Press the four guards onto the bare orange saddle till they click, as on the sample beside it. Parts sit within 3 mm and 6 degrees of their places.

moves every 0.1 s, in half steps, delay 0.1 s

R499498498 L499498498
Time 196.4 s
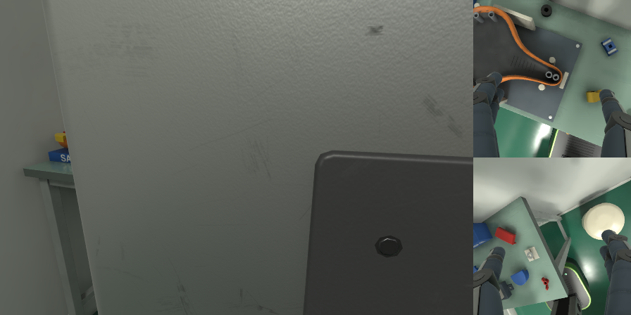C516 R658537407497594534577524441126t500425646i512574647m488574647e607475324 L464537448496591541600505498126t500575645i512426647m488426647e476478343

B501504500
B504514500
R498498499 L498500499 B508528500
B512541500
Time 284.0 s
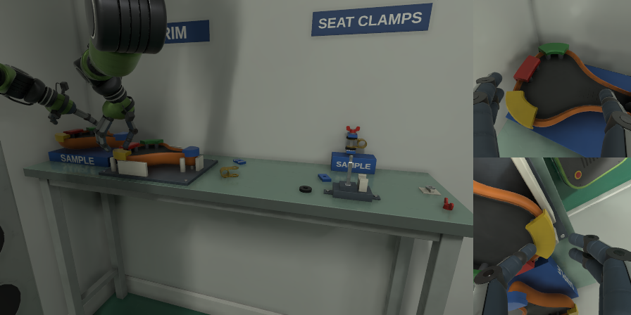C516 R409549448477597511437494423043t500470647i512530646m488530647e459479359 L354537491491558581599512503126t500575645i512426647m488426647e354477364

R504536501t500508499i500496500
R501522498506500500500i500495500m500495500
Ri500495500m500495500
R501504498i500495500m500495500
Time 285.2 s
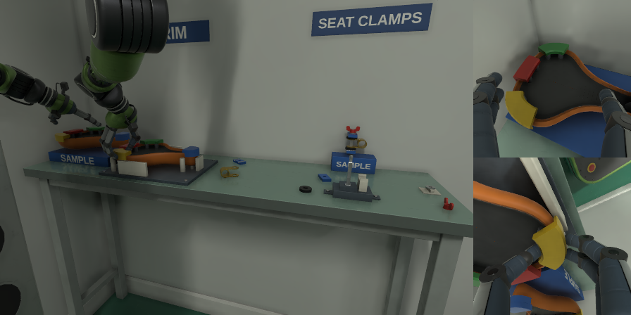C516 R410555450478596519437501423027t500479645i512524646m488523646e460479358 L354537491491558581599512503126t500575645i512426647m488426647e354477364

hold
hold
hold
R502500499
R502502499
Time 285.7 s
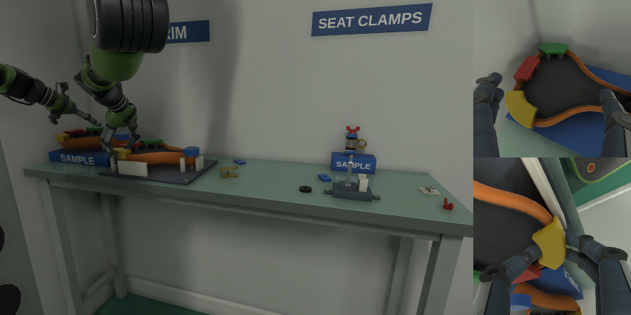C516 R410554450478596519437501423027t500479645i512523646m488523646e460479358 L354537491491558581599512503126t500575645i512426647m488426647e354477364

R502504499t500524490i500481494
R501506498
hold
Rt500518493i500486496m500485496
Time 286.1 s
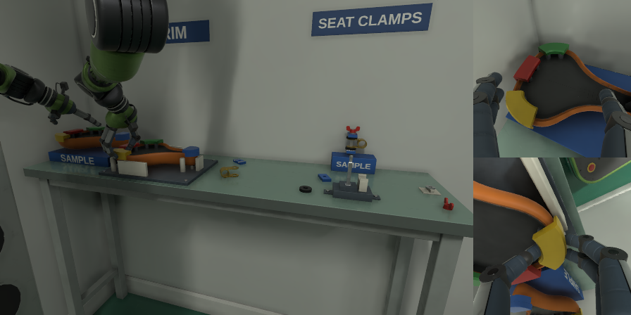C516 R410555450478596519437501423027t500479645i512524646m488523646e460479358 L354537491491558581599512503126t500575645i512426647m488426647e354477364

R499498496t500506498i500495499m500495499
Rt500499500i500501500m500501500
Rt500498500i500502500m500502500
Rt500498500i500503500m500503500
Rt500498500i500503500m500503500
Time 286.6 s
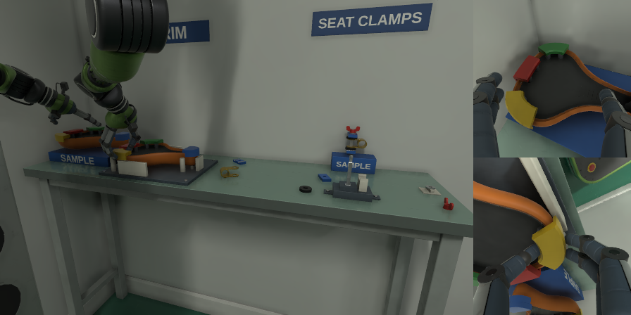C516 R410555450478596519437501423032t500476645i512525646m488525647e460479358 L354537491491558581599512503126t500575645i512426647m488426647e354477364

Ri500501500m500502500
hold
R501498498t500495500i500502500m500503500
R501492498t500487500i500511500m500511500
R503484497502500501500t500483500i500515500m500515500
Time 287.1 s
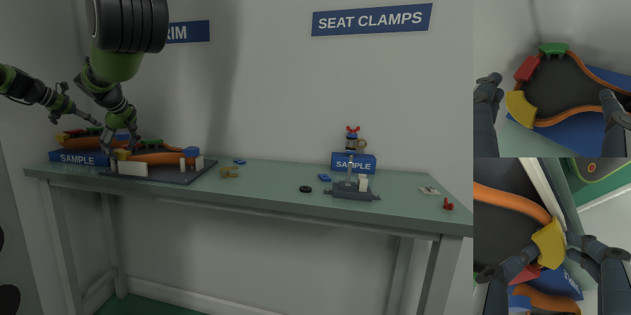C516 R410555449479596519437501423037t500474645i512527646m488528647e460479358 L354537491491558581599512503126t500575645i512426647m488426647e354477364

R504472493505500504500
R508462486513500506500
R513454475522502512500
R518448465529502516500
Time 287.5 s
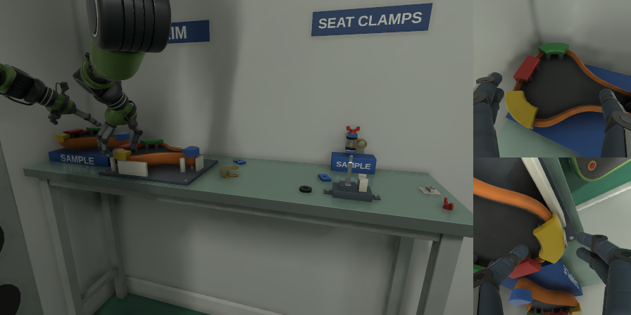C516 R410551449477595522437503423066t500458645i512541646m488541647e462479355 L354537491491558581599512503126t500575645i512426647m488426647e354477364

R522446456536502520500
R523446452542500522500
R526448451544500522500
R526450451546500523500
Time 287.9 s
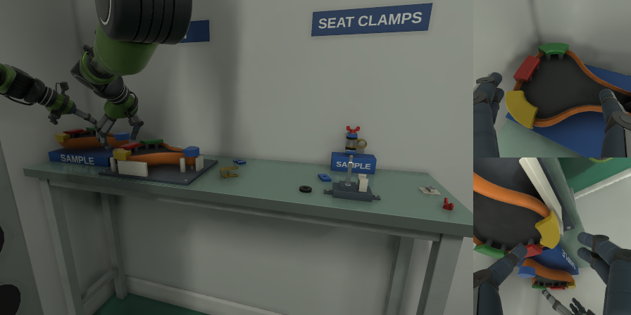C516 R414542442467585542435512425068t500457645i512542646m488542647e475475339 L354537491491558581599512503126t500575645i512426647m488426647e354477364

R523452454542498522500
R519458460536498518500
R515468469529498516500
R510478478520498512500
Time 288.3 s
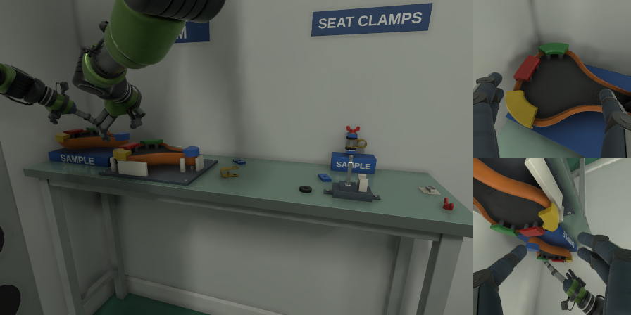C516 R417534436459571557434520428068t500457645i512542646m488542647e484471332 L354537491491558581599512503126t500575645i512426647m488426647e354477364

R506486487512498508500
hold
hold
hold
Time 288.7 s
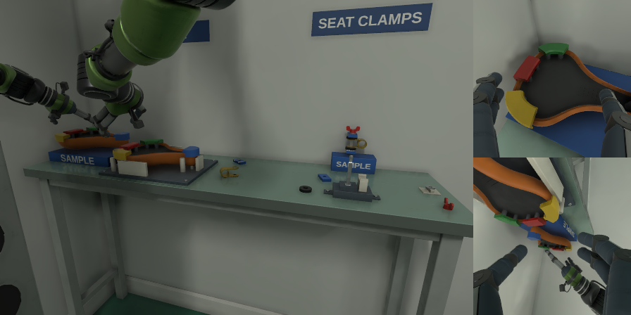C516 R419531434455563563433523429068t500457645i512542646m488542647e489469329 L354537491491558581599512503126t500575645i512426647m488426647e354477364

hold
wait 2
R501502498
hold
hold
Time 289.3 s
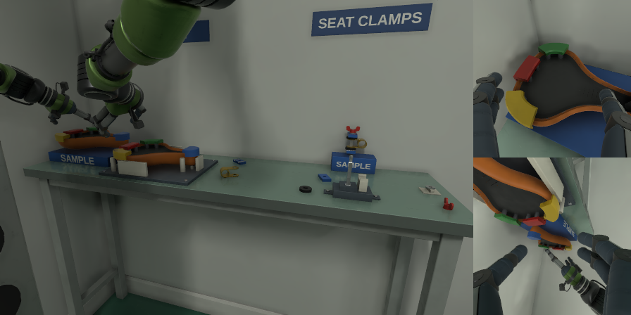C516 R419531434455563563433523429068t500457645i512542646m488542647e489469329 L354537491491558581599512503126t500575645i512426647m488426647e354477364

hold
hold
hold
hold
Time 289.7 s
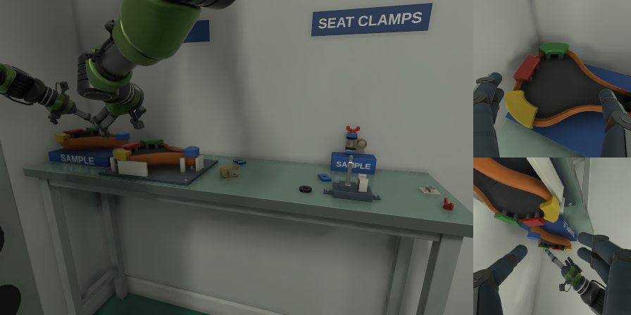C516 R419532434455563563433523429068t500457645i512542646m488542647e489469329 L354537491491558581599512503126t500575645i512426647m488426647e354477364

hold
hold
hold
hold
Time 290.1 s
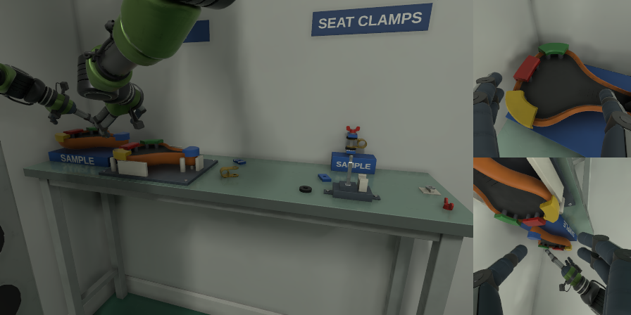C516 R419532434455563563433523429068t500457645i512542646m488542647e489469329 L354537491491558581599512503126t500575645i512426647m488426647e354477364

done
